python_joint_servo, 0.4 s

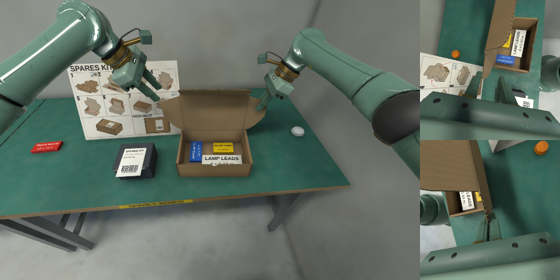R joints 91 21 -74 42 132 -104 -38, 650 -170 991, -1 42 -91, 100 0 -1, 2. L joints 87 35 -61 79 117 -100 -23, 617 163 1069, 24 -43 -87, -96 0 -27, 36. Torso joints 315. Base. Head 0 47. Camera 155 0 1351, 68 0 -73, 0 -100 0
right.servo_j([1.592, 0.364, -1.294, 0.730, 2.301, -1.817, -0.657])
right.gripper.move(0.002)
left.servo_j([1.516, 0.618, -1.056, 1.383, 2.046, -1.740, -0.395])
left.gripper.move(0.036)
torso.move(0.315)
base.move(0.000, 0.000, 0.000)
head.move(0.001, 0.819)

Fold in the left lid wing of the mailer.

right.servo_j([1.592, 0.365, -1.294, 0.732, 2.303, -1.818, -0.655])
right.gripper.move(0.000)
left.servo_j([1.605, 0.394, -1.112, 0.840, 2.257, -1.972, -0.483])
head.move(0.001, 0.821)
